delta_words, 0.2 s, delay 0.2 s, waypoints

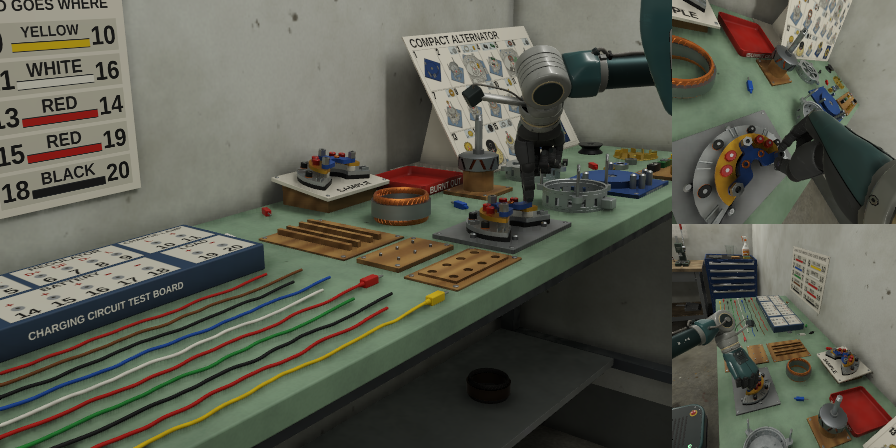R 304 310 1289, 0 100 0, 21 0 98, 2, tips 13 35 124, 16 58 125, 7 45 63, -10 43 56, -22 42 51. Base. Camera 368, -1 27 96, 100 4 0

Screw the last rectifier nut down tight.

R up 2 tipnear 1 ccw 24 open 4t501496500i500502500m500500500r500500500l501499501 B500501500
